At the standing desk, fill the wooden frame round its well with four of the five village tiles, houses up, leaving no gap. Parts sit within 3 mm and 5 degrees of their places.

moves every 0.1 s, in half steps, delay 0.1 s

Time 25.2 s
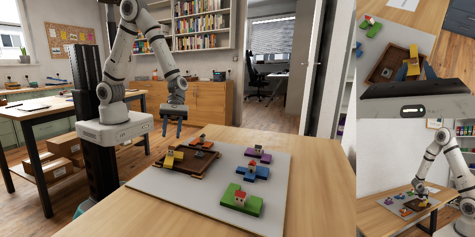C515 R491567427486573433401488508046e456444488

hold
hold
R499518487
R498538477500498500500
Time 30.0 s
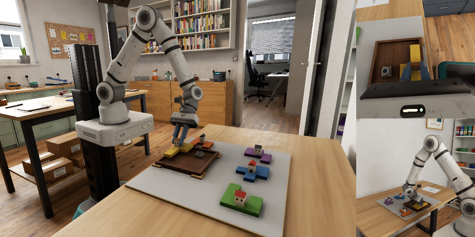C515 R496579437466574442414499550021e473454487

R500506500
R500506500
R499506501
R500508500
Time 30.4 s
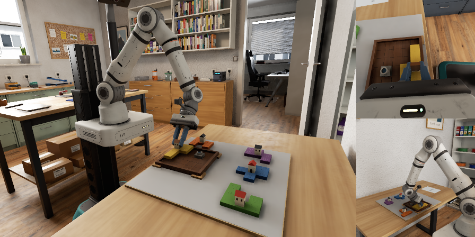C515 R496581437466574442414499550021e474455487

R500508500
R500508500
hold
hold
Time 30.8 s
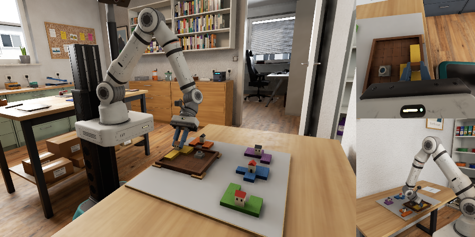C515 R497582437466574442414499550021e475456486

R500500500
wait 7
R500500500500500500525
hold
hold
hold
hold
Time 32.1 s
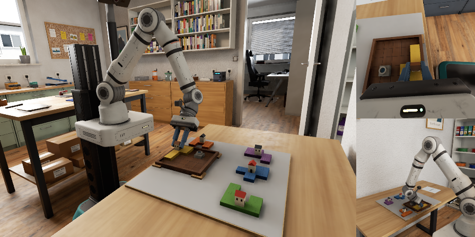C515 R497582437466574442414499550040e475456486

hold
hold
hold
R500494503
R503486506
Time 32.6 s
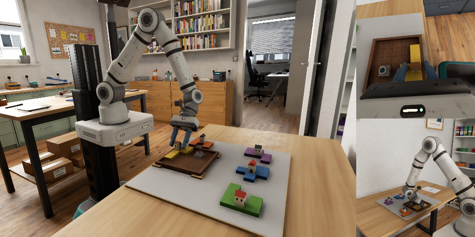C515 R497582437466574442414499550046e475456486

R508472512
R515462519
R529460531
R542466543
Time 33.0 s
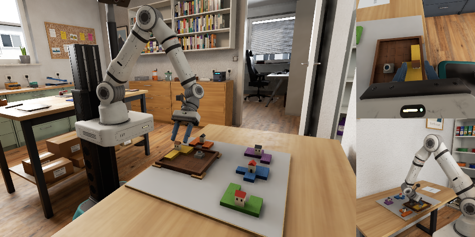C515 R500575441466574442414499550046e472452490

R562478555
R573488563
R578496569501500499500
R578498569
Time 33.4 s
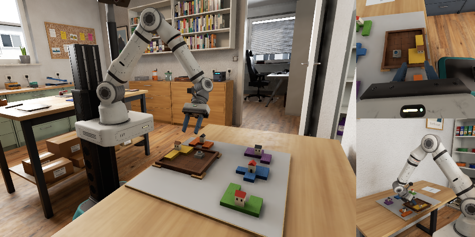C515 R514572454466574442414500550046e477455498

R570498563
R558500553
R540500537503502500500
R525500524
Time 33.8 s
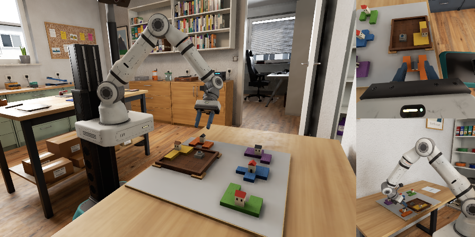C515 R527572465466575443414499551046e483459504

R512500510
hold
hold
hold
R493518490
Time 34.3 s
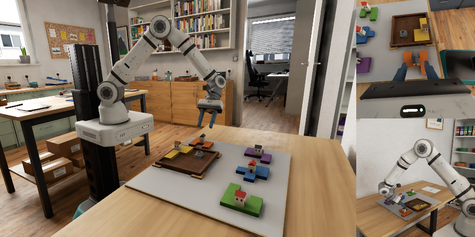C515 R528572467466575444414499551046e484460504

R487536480
R485548473
R487546474
R488538481
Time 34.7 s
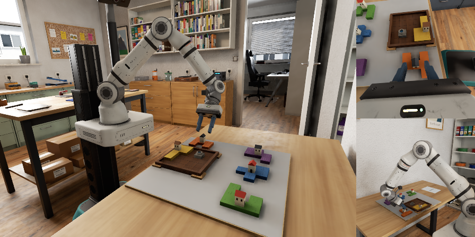C515 R526579463466575444414499551046e487464501

R492526486
R495514491
hold
hold
